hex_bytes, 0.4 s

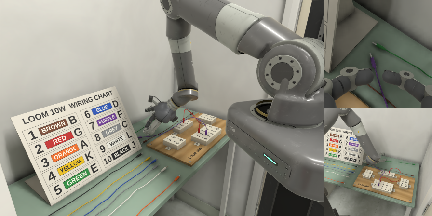R -74 508 970, -67 73 15, 10 -12 99, 13, tips 0 -19 158, 30 124 157, 0 17 160, -30 122 159. Base. Camera 562, 0 38 92, 100 -1 0

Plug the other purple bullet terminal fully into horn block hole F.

8097D89B38398107A4EA0800800800800800800800800800800800800800800800
